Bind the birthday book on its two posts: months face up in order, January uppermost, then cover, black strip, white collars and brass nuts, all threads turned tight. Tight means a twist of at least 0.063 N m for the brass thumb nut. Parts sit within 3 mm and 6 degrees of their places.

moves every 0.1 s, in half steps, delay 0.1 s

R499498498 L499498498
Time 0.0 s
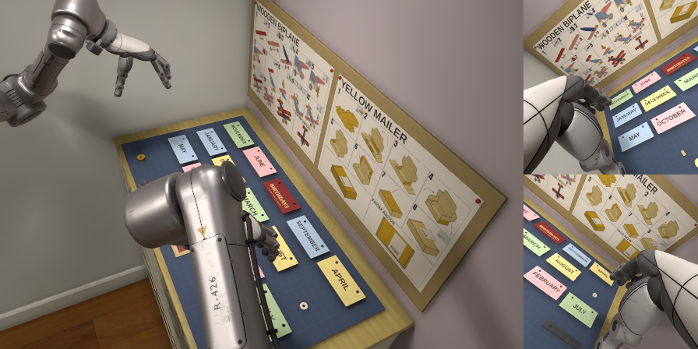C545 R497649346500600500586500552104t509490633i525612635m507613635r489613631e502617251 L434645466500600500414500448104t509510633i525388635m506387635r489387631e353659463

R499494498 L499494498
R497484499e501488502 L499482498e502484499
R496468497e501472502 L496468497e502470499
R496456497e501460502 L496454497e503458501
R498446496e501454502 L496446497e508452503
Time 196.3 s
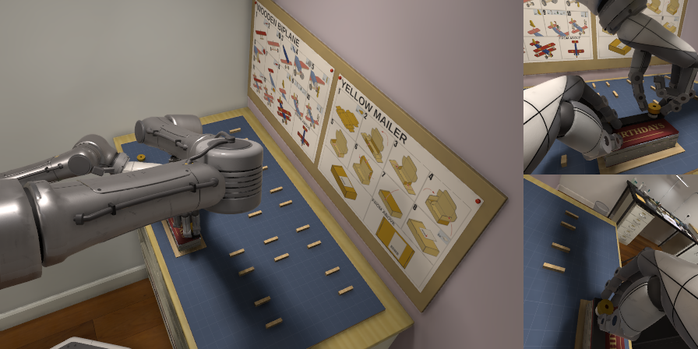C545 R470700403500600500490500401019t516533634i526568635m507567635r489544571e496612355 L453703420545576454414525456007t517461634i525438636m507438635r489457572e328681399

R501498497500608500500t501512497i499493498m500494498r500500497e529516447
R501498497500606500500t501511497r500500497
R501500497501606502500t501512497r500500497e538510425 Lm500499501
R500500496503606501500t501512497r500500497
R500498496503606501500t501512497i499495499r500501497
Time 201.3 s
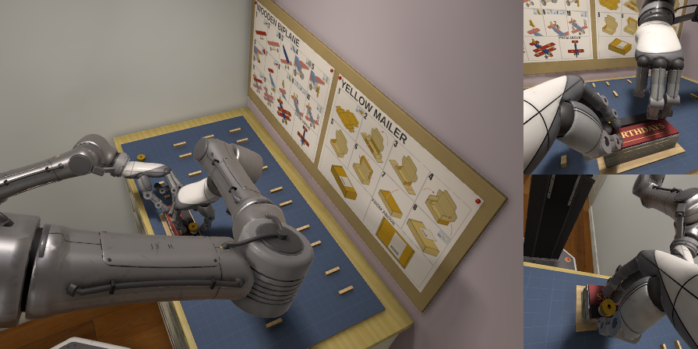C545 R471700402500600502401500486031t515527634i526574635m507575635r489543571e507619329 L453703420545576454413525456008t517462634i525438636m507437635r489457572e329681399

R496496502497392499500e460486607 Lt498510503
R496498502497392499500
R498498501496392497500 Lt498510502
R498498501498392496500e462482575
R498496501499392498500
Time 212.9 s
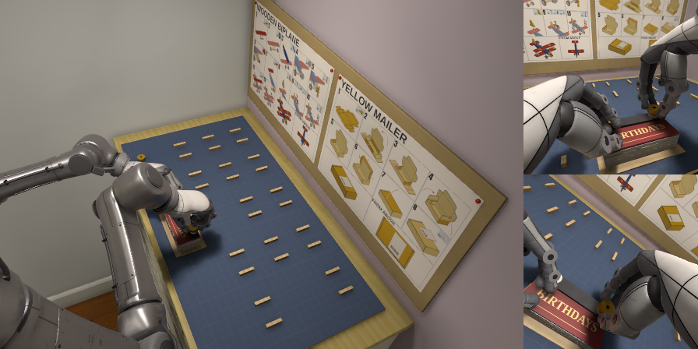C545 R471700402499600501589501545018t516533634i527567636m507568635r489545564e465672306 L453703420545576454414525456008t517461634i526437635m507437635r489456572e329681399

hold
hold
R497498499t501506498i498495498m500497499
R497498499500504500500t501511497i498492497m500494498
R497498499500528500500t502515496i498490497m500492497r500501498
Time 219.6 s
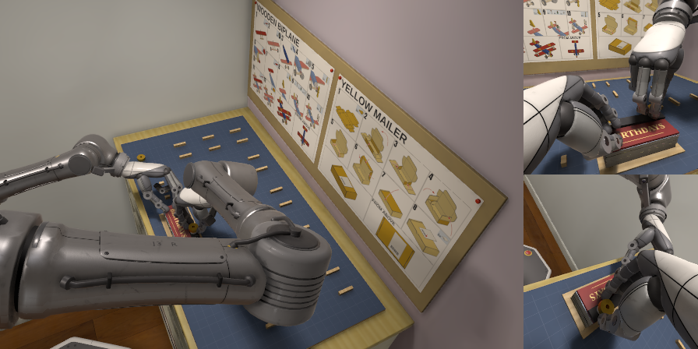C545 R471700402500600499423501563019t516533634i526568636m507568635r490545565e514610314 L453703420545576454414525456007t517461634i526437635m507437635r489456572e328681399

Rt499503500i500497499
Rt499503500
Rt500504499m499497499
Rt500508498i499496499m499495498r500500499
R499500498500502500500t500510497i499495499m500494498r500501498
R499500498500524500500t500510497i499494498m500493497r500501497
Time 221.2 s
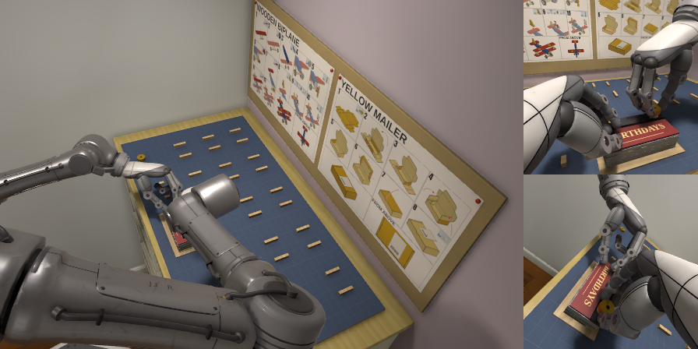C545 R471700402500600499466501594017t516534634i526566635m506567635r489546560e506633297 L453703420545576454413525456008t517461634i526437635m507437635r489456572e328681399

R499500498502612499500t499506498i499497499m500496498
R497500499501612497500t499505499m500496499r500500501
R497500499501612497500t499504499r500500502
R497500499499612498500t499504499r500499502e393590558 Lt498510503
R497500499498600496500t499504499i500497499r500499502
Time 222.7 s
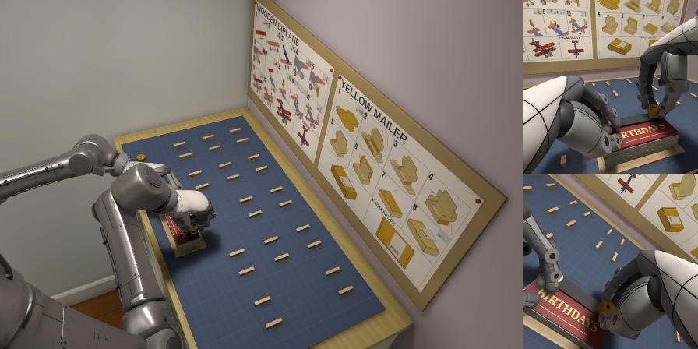C545 R470700402499600501592500539017t516534634i526566635m506567636r489546562e464672309 L453703420545576454413525456007t517461634i526437635m507438635r489456572e329681399

R499500498497514499500t499514496
Rt499513496i499492498m500490496
Rt499513496
Rt499509497i499495498m500493497
Rt500503499i499499499m500498499
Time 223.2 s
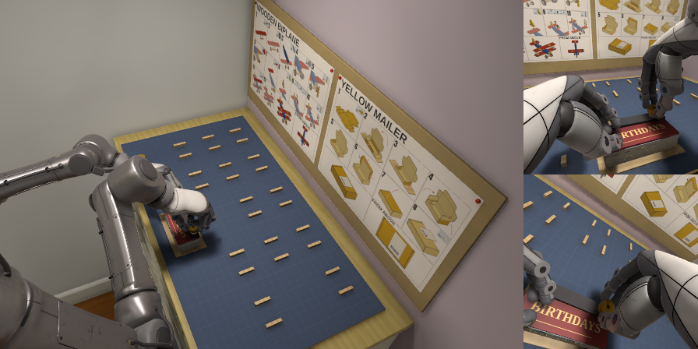C545 R470700402500600500596500528017t516534634i527566635m507568636r489547561e463672311 L453703420545576454414525456007t517461634i526437635m507438635r489456572e329681399

R499500498500496500500t500499500i499501500m499500500
R498500496500490500500m500501500
R500498496500476500500t500499500i500501500
R501498497500440500500t500499500i500501500m500501500e561472452
R502500499500406500500t499497500i500503500m500503500 Lm500499501
R501500497500390500500t499495500i500506499m500506499r500498503e612426424
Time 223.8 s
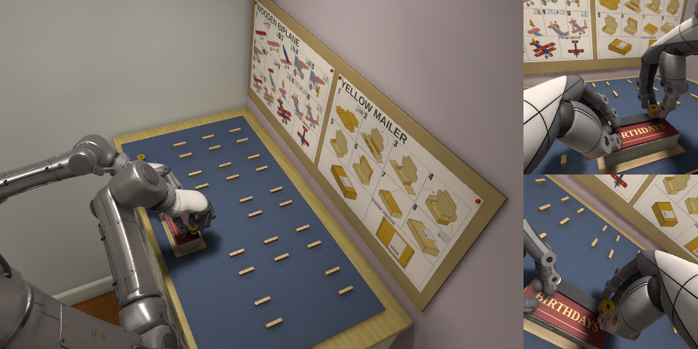C545 R470700402500600499583500556021t516532634i526569636m507570636r489547561e474667302 L453703420545576454414525456007t517461634i526437635m507438635r489456572e329681399

R499498498501386502500t499495500i500505499m500505499r500497507
R499496498502386504500i499503500r501497507
R499496498502386504500t500499500m501500500r500499506
R499496498502386504500m500499500r500500504e609356517
R502496499500390504500
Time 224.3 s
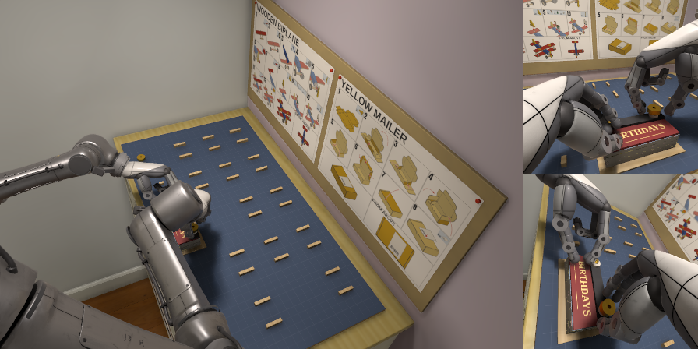C545 R470701402501600499484501599032t515527634i525575635m507575635r489543570e503638295 L453703420545576454414525456007t517461634i526437635m507438635r489456572e329681399

R504496500500402504500 Lt498510503
R504494500499416503500r500500501
R504494500501422502500e528380600 Lm500499500
R504494503500422500500e505438585 Lm500500499
R499496503498420501500
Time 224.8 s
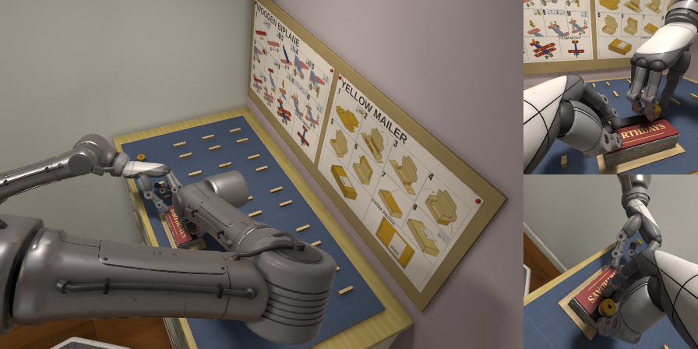C545 R472701402502600500418501557031t515527634i525574635m507574635r489544571e515607317 L453703420545576454413525456007t517461635i526437635m507437636r489456572e329681399

R496496500499412503500
R496494502499400503500
R496496502498390501500 Lt498511501
R497496504498386501500e456506605
R496498502497386499500
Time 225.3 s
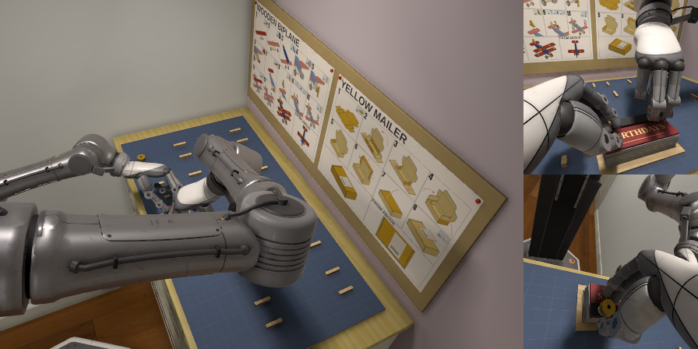C545 R471701402500600501402500480031t515527634i525574635m507574635r489544571e507611337 L453703420545576454413525456008t517461634i526437635m507437635r489456572e328681399

R496498502497388499500e450494597
R496498500497386499500
R498496501499388498500e456486573
R498498501499388498500
R499498498499386498500e469480549
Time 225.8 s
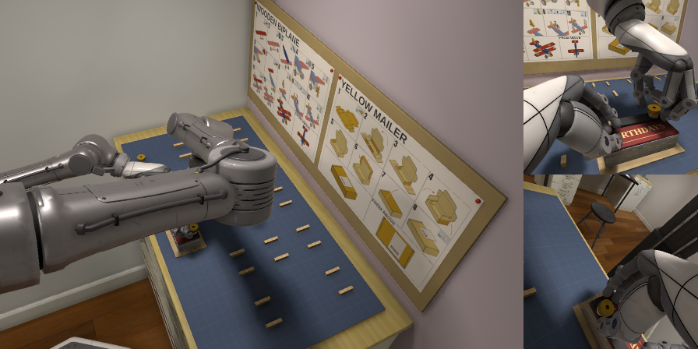C545 R471700403499600501466501406031t515527634i525574635m507574635r489544571e496608357 L453703420545576454413525456008t517461634i526437635m507437635r489456572e329681399

R497498499499386498500
R497498499499388498500
R497498499499412498500
R498498496499454498500
hold
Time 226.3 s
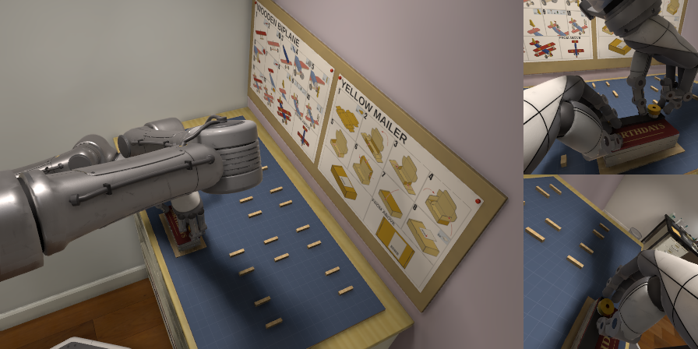C545 R470700403500600500554500416031t515527634i525574635m507574635r489544571e493604362 L453703420545576454414525456007t517461634i526437635m507437635r489456572e329680399

hold
hold
R499500498501502502500t500502500i500497500m500497500
Rt501504500i500495500m500495500
R499498498502504499500e499498503
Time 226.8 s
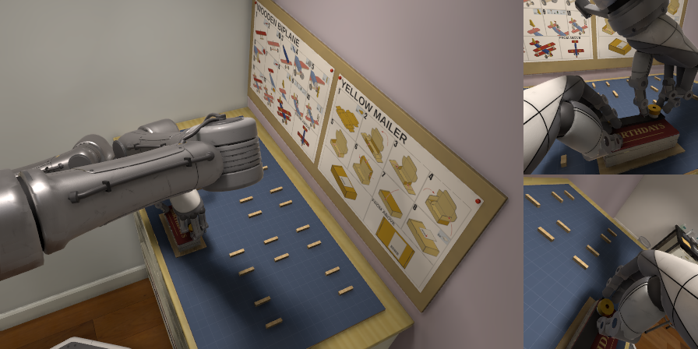C545 R470700402500600500554500416027t515529634i525572635m507571635r489544571e493604362 L453703420545576454414525456008t517461634i526437635m507437635r489456572e329680399

R500498500502508499500t500503500i500495500m500495500e499496503
R500498500500514500500t500503500
R499500498498528501500i501500500
R499500498500558500500t500503501i500501500m500501500
R500500500500588500500t500501499i500497499m500498499r500500499
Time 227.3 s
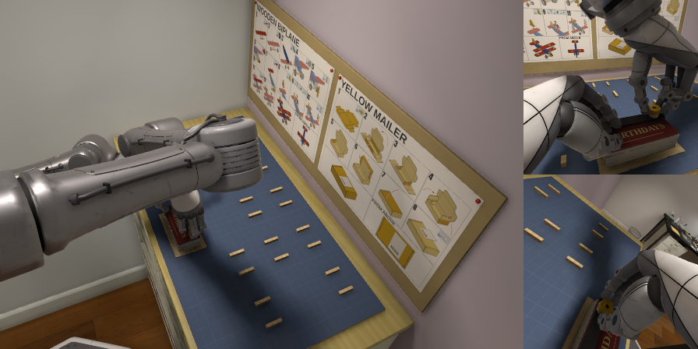C545 R470700403500600500523500403020t516533634i526570636m507568636r489544571e493605361 L453703420545576454414525456008t517461634i526437635m507437635r489456572e329681399

R502500499500604500500t500503499i499495499m500497499r500500497e512524476
R501500497500608500500t500504499i499494499m500496499 Lt498510503
R501498497501608502500t500504499i499496499r500500497e529516456
R501498497501606502500t500504499r500500497
R503500496501606502500t500505499
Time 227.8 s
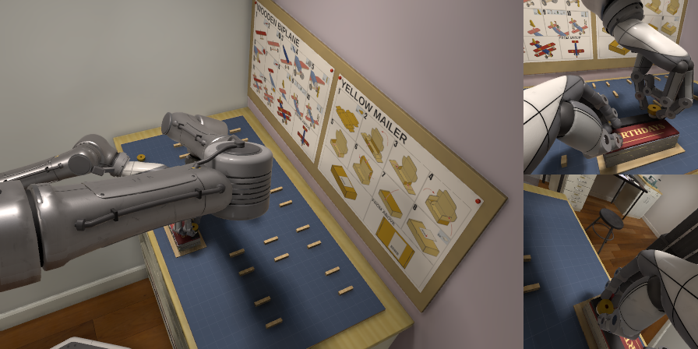C545 R470700403501600500431500427018t516532634i526567635m507566635r489544567e499610351 L453703420545576454414525456007t517461635i526437635m507437635r489456572e328681399

R503500496501606502500t500505499r500501498e543508420 Lt498511502
R503498496500606500500t500504499m500499500r500501498
R501498497503600501500e540498415
R501498497503564501500
Lt498512501
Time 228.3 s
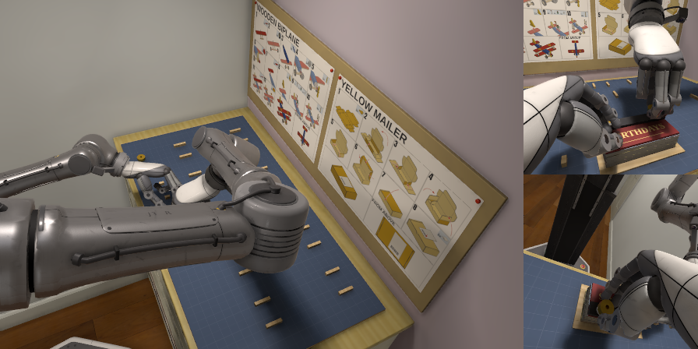C545 R471700402500600499400500494018t516532634i525567635m507567636r489545564e509610332 L453703420545576454414525456007t517461635i526437635m507437635r489456572e328681399

hold
hold
R499500498500500500500t500506499m500496499
R499500498500506500500t501511497i500495499m500494497
R499500498500530500500t501515495i499493498m500492496r500501498
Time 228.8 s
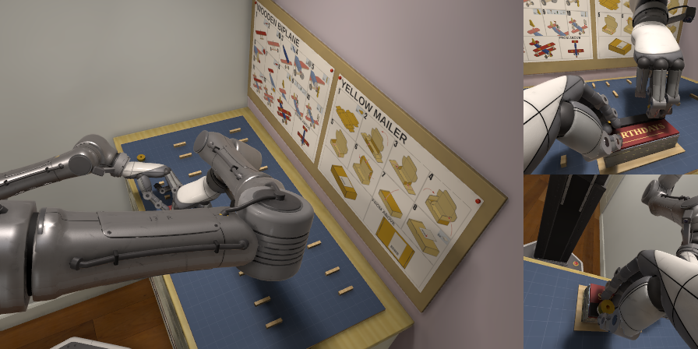C545 R471700402500600500400500497017t516533634i526567635m507567636r489545564e510610331 L454703420545576454413525456008t517462634i526437635m507437635r489456572e329681399

R499498498500550500500t501515495
R498498496503538501500t501514496m499492497r500501497
R499498498503516501500t501514496r500501498
Rt501514496 Lt498510503
Rt501514496
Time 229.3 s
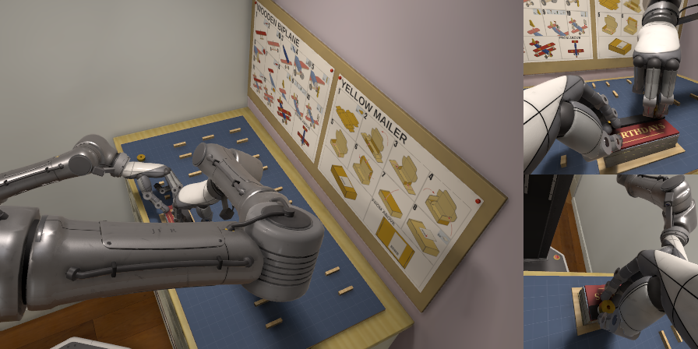C545 R471700402500600500402500522017t516534634i526565635m506567635r489546561e512610324 L453703420545576454413525456008t517461634i526437635m507437635r489456572e328681399

Rt501515496
Rt501515496r500500499
R497498499500516500500t501515496
R499500498499544498500t501515496e511484477
R499500498500548500500t501515496
R499498498501528502500t501515496
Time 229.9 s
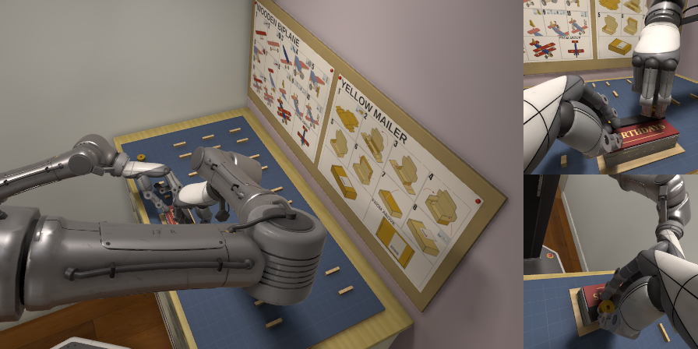C545 R471701402500600499410500543016t516534634i526565635m506567636r489546560e514608320 L453703420545576454413525456007t517461634i526437635m507437635r489456572e328681399

Rt500514496i499495499m500490496
Rt500514495
Rt500514495 Lt498511502
Rt500507498i499498499m500495498 L499504498t497515501i500496500m500497500
Rt500500501i500500499m499500500 L499498498t497520501i500493500m500493500
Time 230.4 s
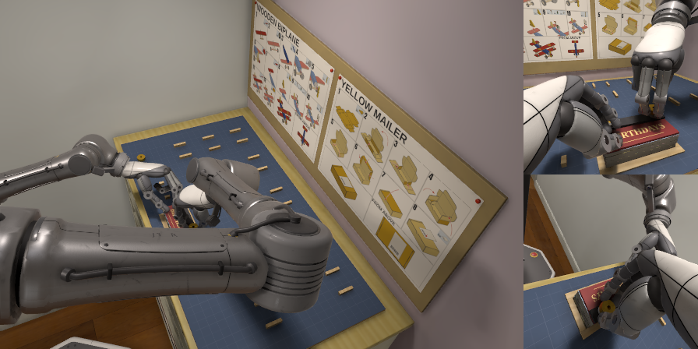C545 R471700402499600500411500546016t516534634i526565635m506567636r489546560e514608319 L453703420545576454413525456009t517462634i526437635m507436635r489456572e329681399

Ri500501500m500501500 L496488497t496525500i500490500m500490500
Rt500499500 L493480499t496525500i500490501m500489501
Ri499500500m500501500 L489470501t499505499i500493500
R497498499t500499499i499501500m500501500 L487466502t501492499m500497500
R499494498500504500500t499495500i500505500m500505500r500500501 L486474507501500502500t502489500i500499500
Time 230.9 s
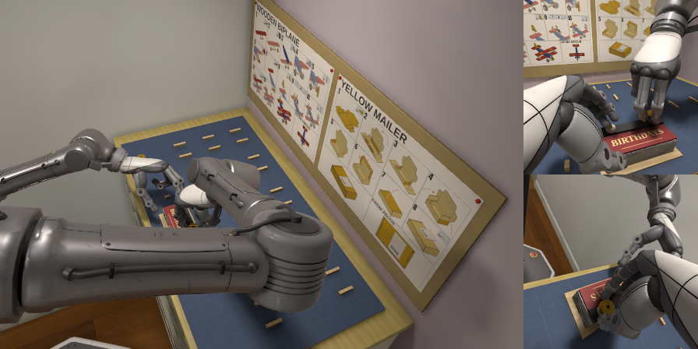C545 R471700402499600500412500547021t515532634i526568635m506569636r489546560e514608319 L451697420545577454413525456040t514480634i526424635m507424635r489456572e327680399

R498488496501508502500t499493500i500510500m500508500r500498505 L488486515504500503500t501493500
R498484492503516505500i500508500m501506500r500497507 L483498529508500507500
R499482489505526511500i500504500r500497507 L473502545513498512500
R500484487506532513500r500499506 L464504563517496516500t500499500
R501488484506534513500e506498454 L459506574520496521500e495490547
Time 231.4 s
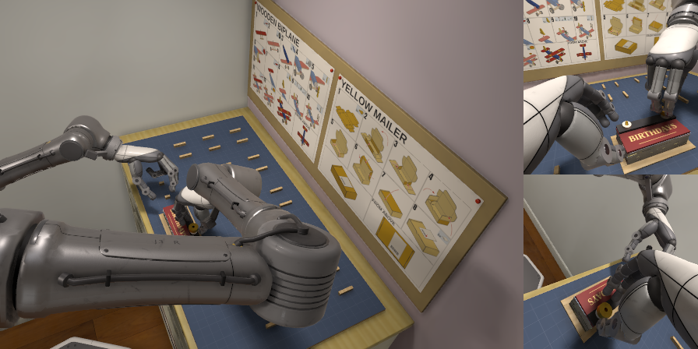C545 R471697401493600503422493562035t514525634i526577635m507576636r489543569e516606311 L446697430539584462412521457036t514476634i526424636m507424635r489456572e325679406

R501492484505534513500 L455508581521496523500e495488552
R502494486505534513500r500500501 L456508585523496524500e494486555
R500494487506534513500 L456510585523496524500e492484555
R497494486507534514500 L455512583523496524500e493484553
R496494484507534514500 L455512583522496522500e494482550
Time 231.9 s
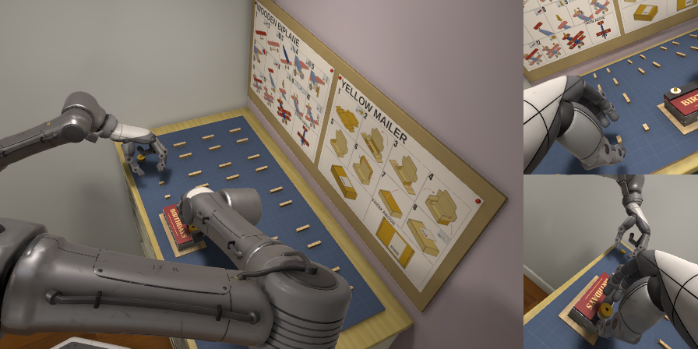C545 R471695398483598511446481582036t514525634i526577635m507576636r489543571e516610298 L433700453520596480410510457035t514475634i526424636m507424635r489456572e322675419

R496494484506534513500 L455514583522496522500e495482547
R496496484506534513500 L460516576522498522500
R499498485506534513500 L464516567521498519500
R499498485507534514500 L472516550514498515500
R501498484505536513500 L480516532510498511500
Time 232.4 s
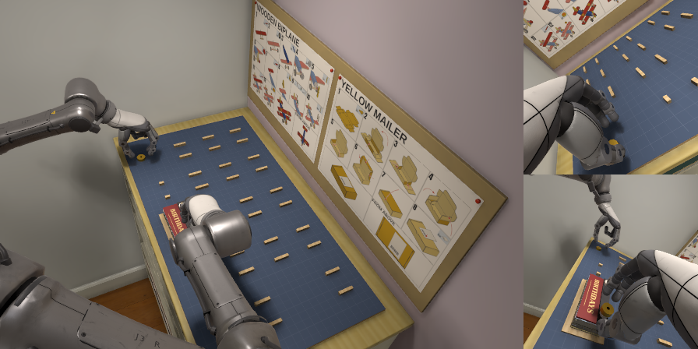C545 R471693394476595522476472593036t514525634i526577635m507576636r489543571e505629277 L422705473503600497410501456035t514475634i526424636m507424635r489456572e319671429

R499500485505536513500 L490512516
R499500485506534513500
R499500485506534513500 L497500499
R499498485506534513500
R498498487506536513500
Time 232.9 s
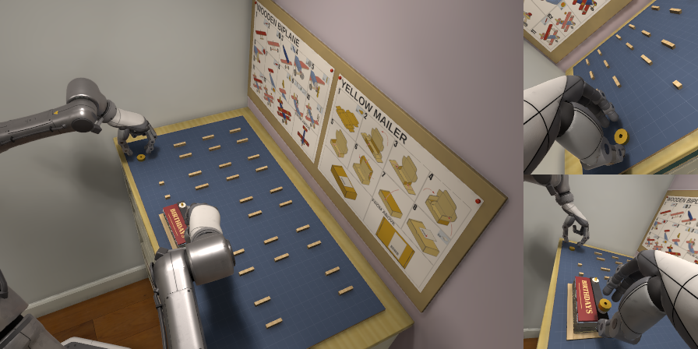C545 R471693391473590536514467593036t514525634i526577635m507576636r489543571e487648263 L421707476500600500410500455035t514475634i526424636m507424635r489456572e319670430

R498500487505536511500
R497502486505534511500
R497502486506534513500
R497502486505534513500
R495502487505534513500
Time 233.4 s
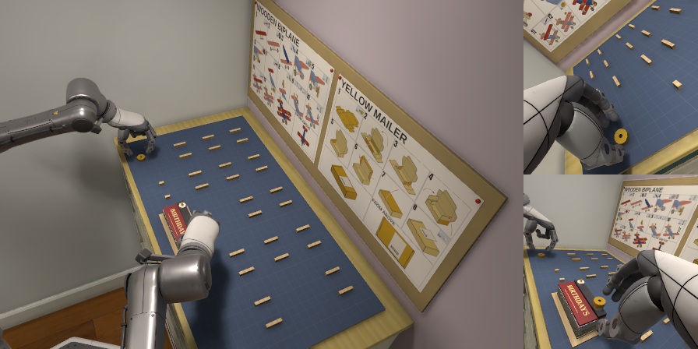C545 R471692388476584548546467582036t514525634i526577635m507576636r489543571e461664256 L421707475500600500410500455035t514475634i526424636m507424635r489456572e319671430

R495500487506534513500
R495500487505536511500
R495502487504536512500
R495504487505534513500
R496504488505534513500
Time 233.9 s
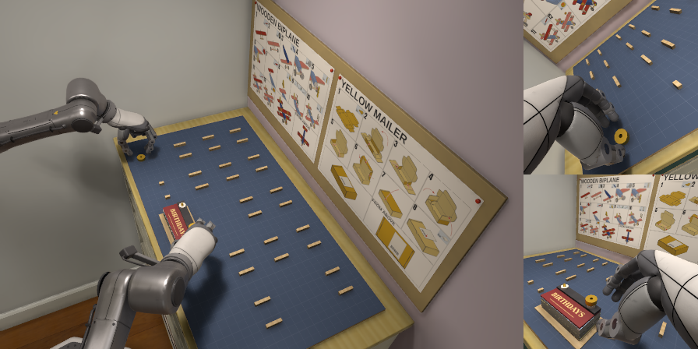C545 R471693385482580557571470564036t514525634i526577635m507576636r489543571e433675258 L421707476500600500410500455035t514475634i526424636m507424635r489456572e320671430

R496504488505534513500
R496506488504530512500
R496508491504524507500
R497508495502514504500
R499504498501506502500
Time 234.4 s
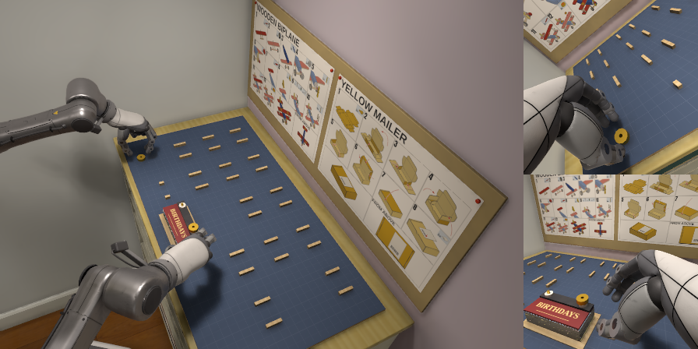C545 R471694383489577563586475545036t514525634i526577635m507576636r489543571e410678265 L421707476500600500410500455035t514475634i526424636m507424635r489456572e320671430

hold
hold
hold
Rt501503500i500496500m500495499 L501508497
Rt501505500i500495500m500494499 L504520498
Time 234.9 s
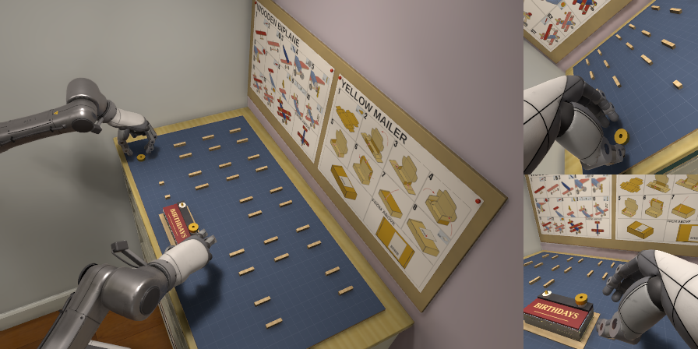C545 R471694383489577563586476544034t514526634i526576635m507575636r489543571e410678266 L421707476500600500410500455035t514475634i526424636m507424635r489456572e320671430

Ri500495500m500494500 L504522498
Rt501504500i500495500m500495500 L502518499
Rt501504500i500495500m500495500 L499512498
R498498496i500495500m500495500 L499508498
Rt501504500i500495500m500495500
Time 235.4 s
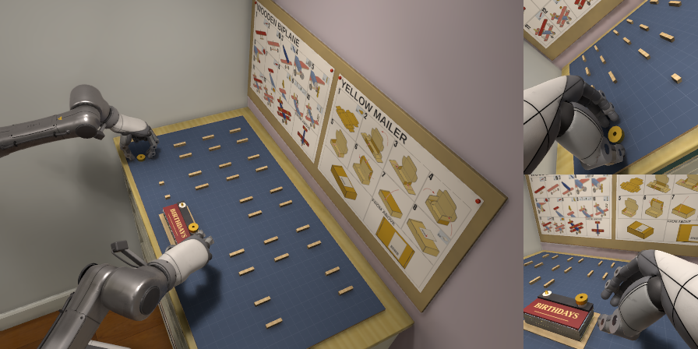C545 R471694383489577563586476544017t516533634i526567635m507565635r489543571e410678266 L422712476500600500410500455035t514475634i526424636m507424635r489456572e320671428

Rt501504500i500495500m500495500 L499500498503500501500
Rt501504500i499495500
Rt501504500
Rt501504500i500498500
Rt500501500i500498500m500499500 Lt500497500i500503500m500502500
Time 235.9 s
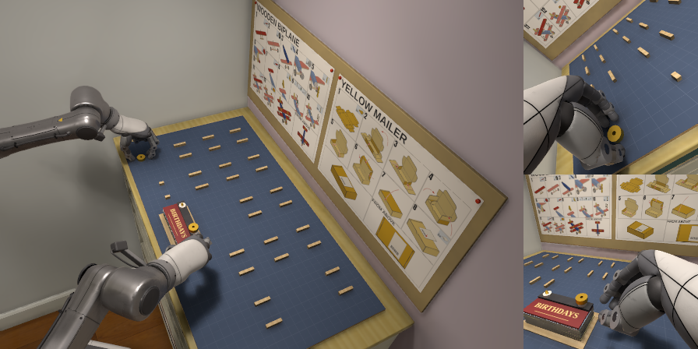C545 R471694383489577563586476544006t517539634i526561636m507561635r489543571e410678266 L422712476500600501410500455035t514475634i526424636m507424635r489456572e321672428

Rt500506498i499496498m500496498r500501499 Lt501495500i500506500m500505500
Rt500501500i500500499m500499500r500500501 Lt501495500
Rt500502500i500499500m500499500r500500501 Lt501495500i500506500m500505500
Rt500506498i500498500m500498499r500500498 Lt501496500i500506500m500505500
Rt500499501i500502501m500502501r500500499 Lt501496500i500506500m500505500
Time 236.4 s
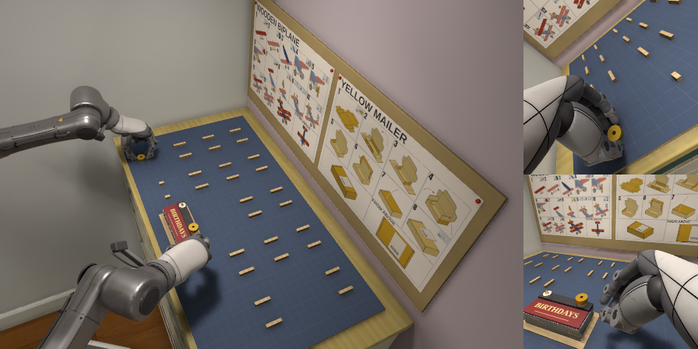C545 R471694383489577563586476544000t517543633i525558635m507558634r489543571e410678266 L422712476500600501410500455021t515468634i526432636m507431635r489456572e321672428

Ri500502501m500502501r500500501 Lt500501500i500501500m500505500
Lm500505500
Rr500500501 Lt500496499i499504499m500501499
Lt501490498i499506499m500501499r500500498
Lt501487497i499506498m500502498r500500497
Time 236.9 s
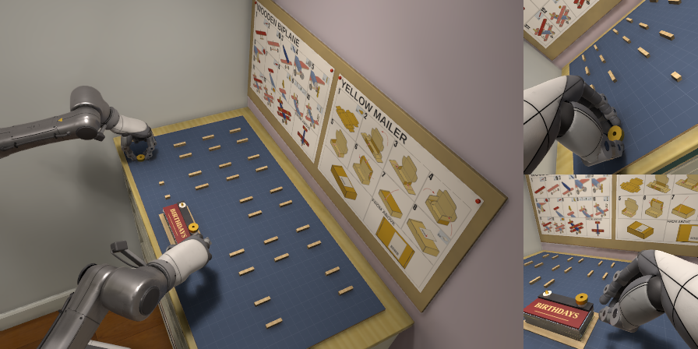C545 R471694383489577563586476544004t517540635i525560636m507560635r489543572e410678266 L422712476500600501410500455018t515469634i526434636m507434635r489456571e321672428

Lt501489497r500500497
L500494496t501490498i499506498m500504499r500500497
L501484493500498500500t501491498i499507498r500500497
L507472487500496500500t501491498r500500497
L519458470500494500500
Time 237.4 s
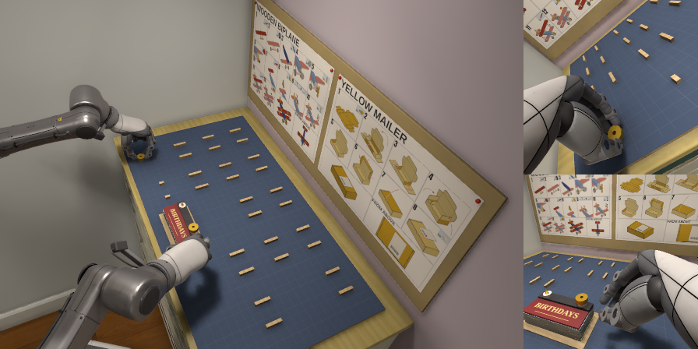C545 R471694383489577563586476544004t517540635i525560636m507560635r489543572e410678266 L423709474500600501411500454017t516467634i526434636m507434635r490456566e321672428

L534452452500490500500t501490497r500499497
L547454434500486500500t501489497m500504498
L554460421500482500500t501488497i499507498r500499497
L558466415500482500500t501487497i499508498m499505498r500499497
L559472412500482500500t501486497
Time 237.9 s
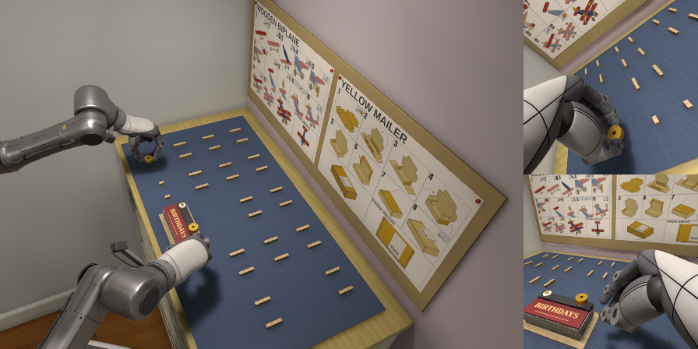C545 R471694383489577563586476544004t517540635i525560636m507560635r489543572e410678266 L435699458500600500418500443016t516467634i526434636m507434635r489455562e336679418

L559478412500480500500t501487497r499499499e577520448
L561482411500480500500t501487496m500505498e567508482
L561486413500480500500t501487496i498509497e561500505
L557492418500482500500t501487496e562496511
L552498425498484501500t501487496e558496513
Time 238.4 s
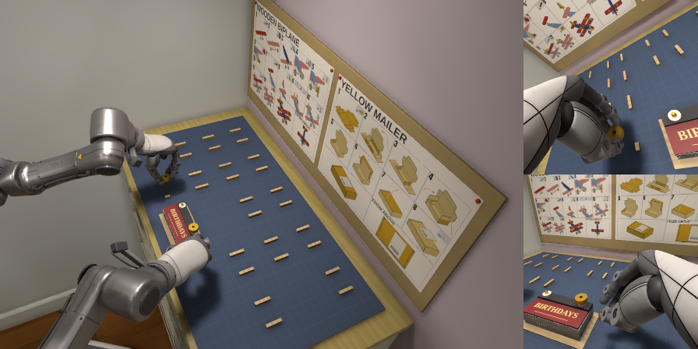C545 R471694383489577563586476544004t517540635i525560636m507560635r489543572e410678266 L451695435500600501430501429016t516467634i527434636m506434635r488454561e353681413

L542502436498486501500t501487496e549494518
L528506457499490498500t501487496e534494514
L514508475t501487496e518496509
L504504489t501487496e507498505
L498500496498500501500t501487496
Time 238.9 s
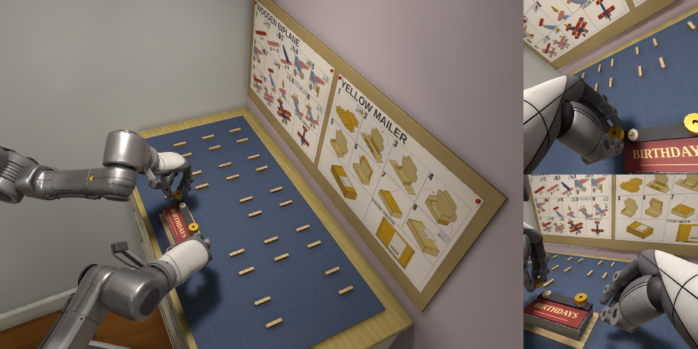C545 R471694383489577563586476544004t517540635i525560636m507560635r489543572e410678266 L458696425500600501436501424016t516467634i527434636m506434635r488454561e361680416

Lt501487497
Lt501487497
Lt501487497
Lt501487496
R498498501 L498498501t501487496
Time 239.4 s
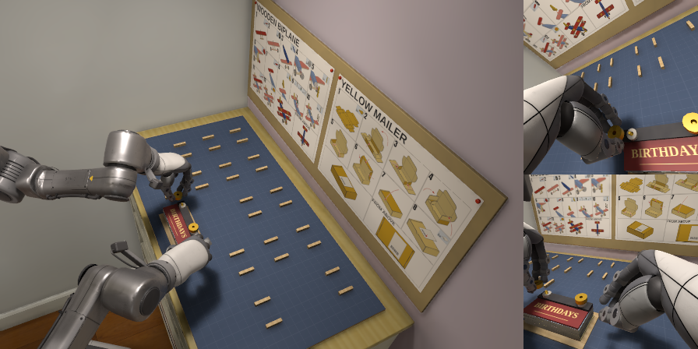C545 R471694383489577563586476544004t517540635i525560636m507560635r489543572e410678266 L458696425500600500436500423016t516467634i527435636m506435635r488454561e361680416

R496498504 L496498504t501487496 B500498500
R493498508 L494498510t501487496 B499495500
R492500511 L493500513t501487496 B499493500
R493500513 L491500513t501487496 B499491500
R490498516 L488498517t501487496 B498489500
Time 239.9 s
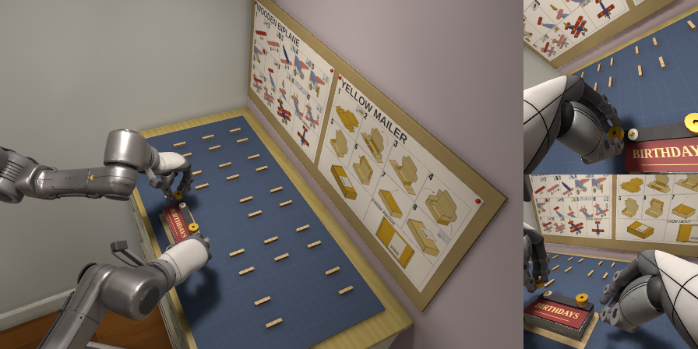C545 R471694383489577563586476544004t517540635i525560636m507560635r489543572e410679266 L458697426500600500436500424016t516467634i527435636m506435635r488454561e361680415

R488498521 L488498520t501487497 B498488500
R485498523 L487498522t501487497 B498487500
R484498526 L486498525t501487497 B498486500
R487500527 L487498527t501487496m500504498 B497485500
R487500527e496504527 L485498528t501487496 B497484500
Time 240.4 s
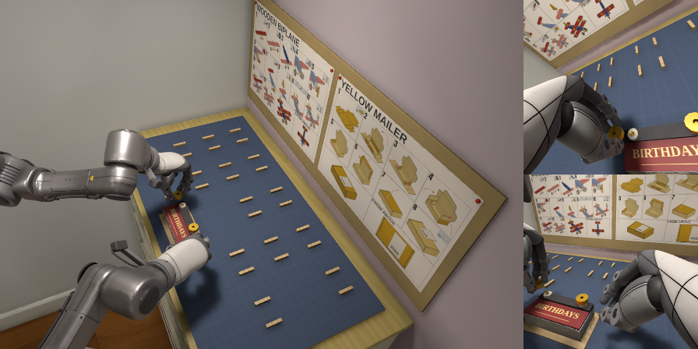C545 R471695383489577563586476544004t517540635i525560636m507560635r489543572e410680266 L458697426500600500436500424016t516467634i527435636m507435635r488454561e360679412

R485498528e494504528 L485498528t501487496 B497484500
R484498526e491504527 L484498526t501487496 B498484500
R484498526e489504528 L484498526t501487496 B498484500
R486498525e491502527 L487498527t501487496i498509497 B498485500
R486498525e490500525 L488498524t501487497 B498486500
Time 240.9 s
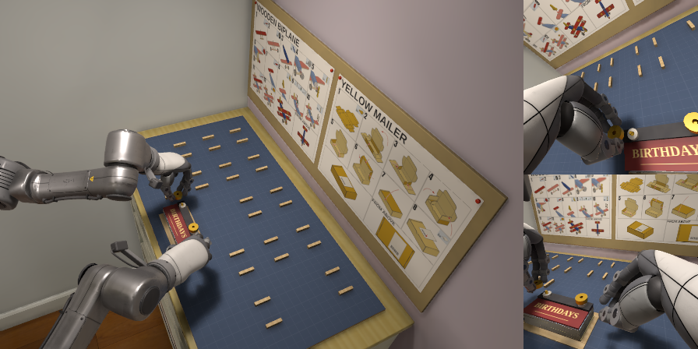C545 R471694383489577563586476544004t517540635i525560636m507560635r489543572e411681266 L458697426500600500435500424016t516467634i526435636m507435635r488454561e360678408

R487498522e491500522 L486498521t501487497 B498488500
R489498519e493502521 L487498518t501487497 B498489500
R489500514e495502516 L490498516t501487496 B498491500
R492498511e496500513 L493498513t501487496 B499492500
R495498507e498500510 L496498509t501487496 B499494500
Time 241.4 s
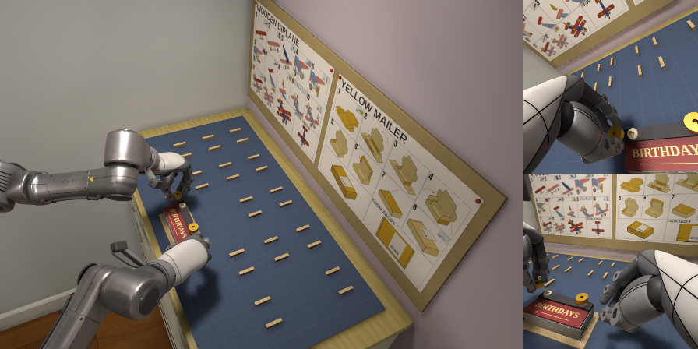C545 R471694383489577563586476544004t517540635i525560636m507560635r489543572e412681266 L458697425500600500436500424016t516467634i526435636m507435635r488454561e359677406

R497498504e501500506 Lt501487497
R498498501e502500504 L498498501t501487497
Re501500502 Lt501487497
Lt501487496
Lt501487496
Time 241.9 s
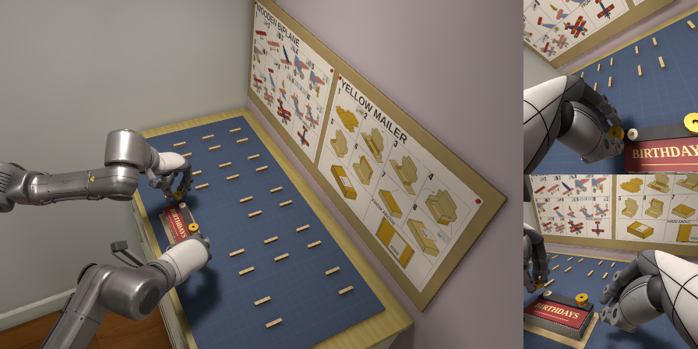C545 R471694383489577563586476544004t517540635i525560636m507560635r489543572e412681266 L458697426500600500436500424016t516467635i526435636m507435635r488454561e359677405

Lt501487496
Lt501487496i498510497
Lt501487496
Lt501487496
Lt501487497
